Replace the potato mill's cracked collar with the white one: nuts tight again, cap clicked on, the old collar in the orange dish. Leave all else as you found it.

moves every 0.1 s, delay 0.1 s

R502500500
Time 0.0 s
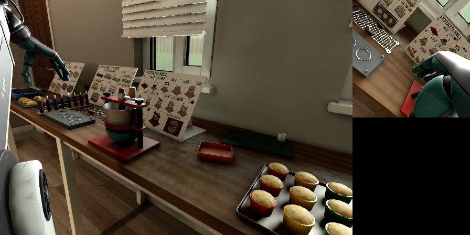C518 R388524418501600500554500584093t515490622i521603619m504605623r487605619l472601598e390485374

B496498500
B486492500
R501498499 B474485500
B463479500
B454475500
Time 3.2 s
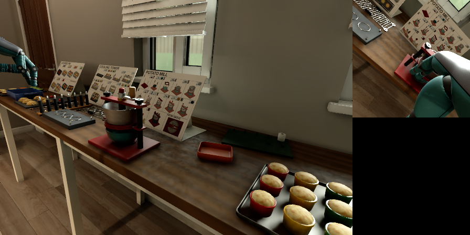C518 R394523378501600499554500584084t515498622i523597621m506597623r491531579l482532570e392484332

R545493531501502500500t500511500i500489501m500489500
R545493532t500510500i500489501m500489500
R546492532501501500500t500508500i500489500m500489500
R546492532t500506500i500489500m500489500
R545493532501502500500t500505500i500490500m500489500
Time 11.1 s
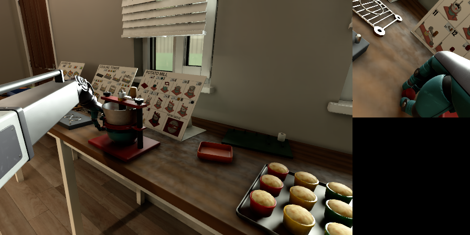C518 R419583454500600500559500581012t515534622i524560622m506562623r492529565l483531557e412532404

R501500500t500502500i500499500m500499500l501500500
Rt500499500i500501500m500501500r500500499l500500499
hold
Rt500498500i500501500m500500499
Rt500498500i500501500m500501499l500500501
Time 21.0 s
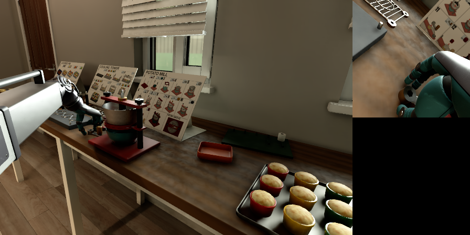C518 R411582441500600500558500582038t515521621i524573623m507574623r492530573l482531564e405532392

R501477500t500495500i500505500m500505500r500501504l500501506
R502466501r500501503
R504458503
R508454507
R510453510
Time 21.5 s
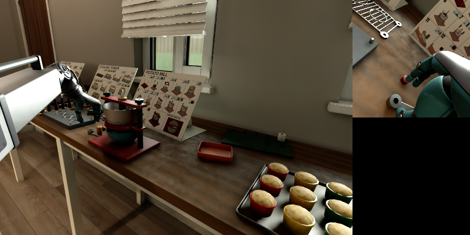C518 R411568442500600500558500582047t515516621i524578623m507579623r492532578l482532570e406520393

R514453510
R517455507
R521456501
R524458493
R527462485
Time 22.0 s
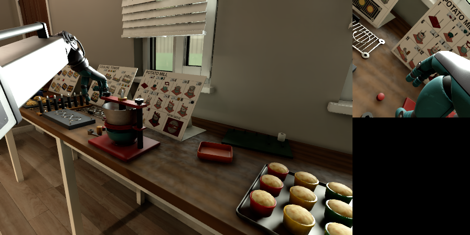C518 R419543445500600500558500581048t515516621i524579623m507579623r492532578l482532570e412498396

R529467479
R528473476
R526478476
R520489482
R514501489
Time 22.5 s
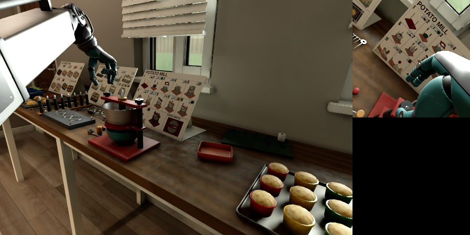C518 R433526434500600500558500582048t515516621i524579623m507579623r492532578l482532570e424484385

R508504495
hold
hold
hold
R491504495
R481508490
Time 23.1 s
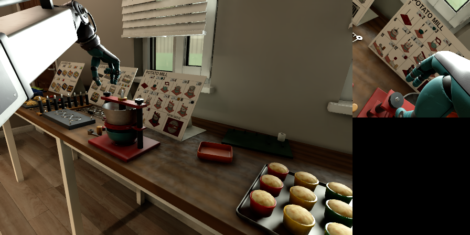C518 R436527431500600500558500581048t515516621i524579623m507579623r492532578l482532570e427485382

R474511486
R472514485
R481517490
R494518495
R511512493
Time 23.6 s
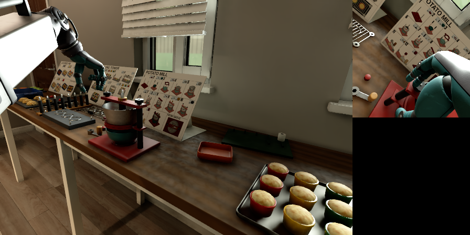C518 R423533425501600500558500581048t515516621i524579623m507579623r492532578l482532570e416491377

R523504488
R529500486
R531500489m499506501
R527500504
R519499519i500507500m500501500
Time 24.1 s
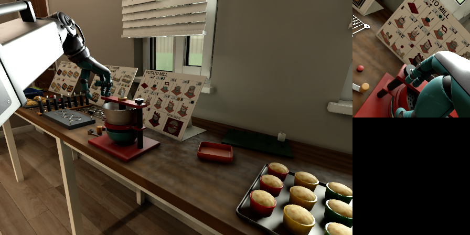C518 R433537419500600500558500582045t515516621i524574622m507579623r492532578l482532570e425494370

R502499525i500510501
R485500524i502513501
R473500519i502508500
R472499511i502501500
R475499495i500497500m500496500
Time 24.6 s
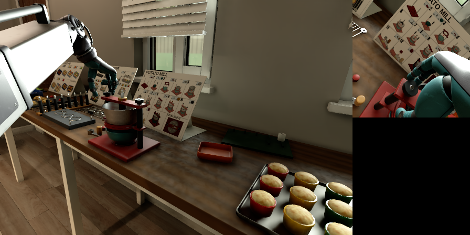C518 R432537429500600500558500581052t515516621i524583623m506582623r492532578l482532570e423493380

R483499481i500496500m500494500
R501499478i500496500m499495500
R519499481m499494499
R529500484i500499500
R530500489
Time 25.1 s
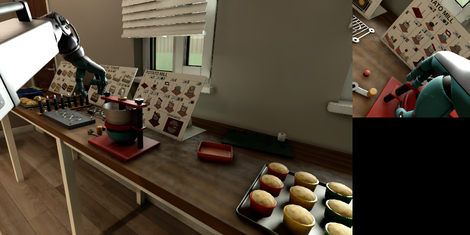C518 R427536422500600500558500582046t515516621i524580623m507574622r492532578l482532570e420493373

R527500504m500503500
R520500519i499505500
R503500525i500509501m500502501
R485500524i502512501m500501501
R473500520i502508500
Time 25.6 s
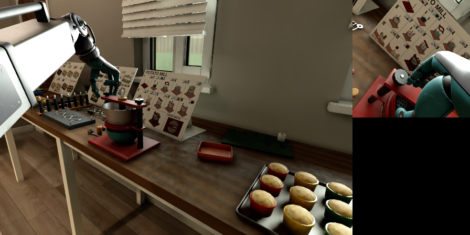C518 R438536424500600500558500581046t515516621i521576623m506578622r492532578l482532570e428493376

R472500512i502501500
R474499496i501498500
R483499482i500496500m501494499
R501499478m500493499
R519499480i500497500m499492499
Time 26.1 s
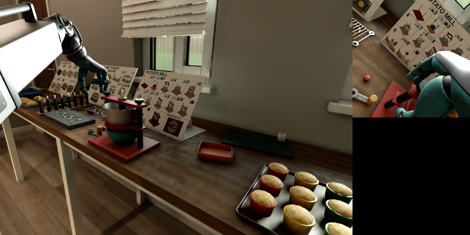C518 R424536427500600500558500582052t515516621i524582623m507584624r492532578l482532570e417493378

R529499484m498496499
R530500489
R527500504m500503500
R522500518i499505500m500503501
R513500517i500510500
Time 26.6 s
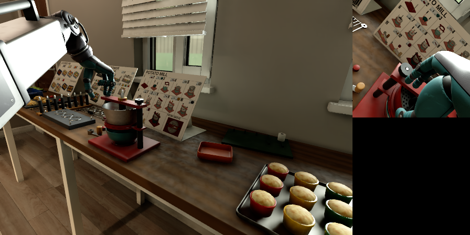C518 R435536419500600500558500582043t515516621i523571623m506576622r492532578l482532570e427493371

R505500509i501512500
Ri501505500m500501500
Ri500499500
R500500501i500497500
R491500508
